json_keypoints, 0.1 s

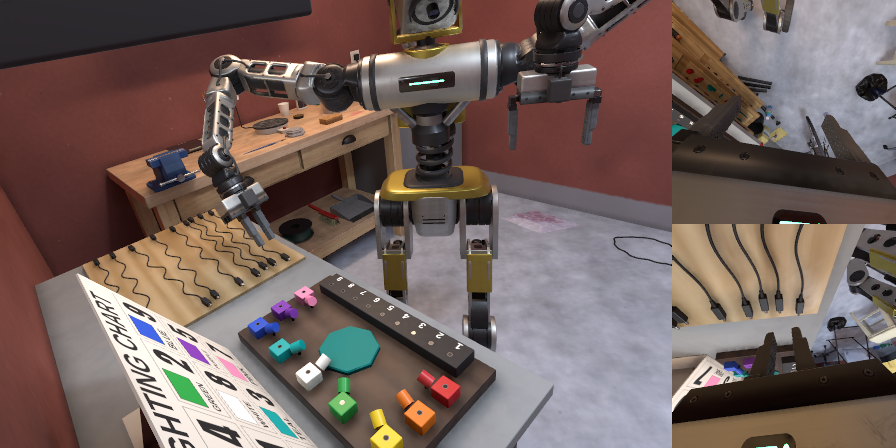R 301 -376 83, 21 46 -86, -90 43 0, 22. L 262 219 260, 0 0 -100, 0 100 0, 110. Base. Camera 1038 44 524, -84 -27 -47, -23 96 -15
{"right": {"points": [275.3, -430.9, 186.8, 319.6, -385.3, 82.9, 281.6, -367.2, 83.1]}, "left": {"points": [261.9, 218.6, 380.0, 261.8, 283.6, 260.0, 261.8, 153.6, 260.0]}, "base": [0.0, 0.0, 0.000]}

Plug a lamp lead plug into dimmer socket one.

{"right": {"points": [271.7, -437.1, 175.8, 317.2, -389.0, 73.5, 279.2, -371.0, 73.6]}, "left": {"points": [261.8, 218.6, 380.0, 261.8, 283.6, 260.0, 261.8, 153.6, 260.0]}}
